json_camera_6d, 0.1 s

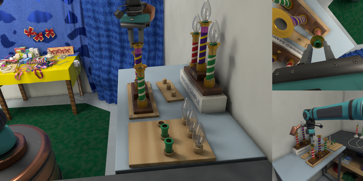R 2 -190 871, 6 89 45, -86 -17 47, 32. Camera 430, -6 -89 -45
{"arm": {"position": [0.002, -0.190, 0.871], "rotation": [-0.499, 0.417, -0.759, -0.864, -0.174, 0.472], "gripper": 0.032}}

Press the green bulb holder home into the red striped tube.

{"arm": {"position": [0.002, -0.192, 0.870], "rotation": [-0.499, 0.417, -0.759, -0.864, -0.174, 0.473], "gripper": 0.032}}
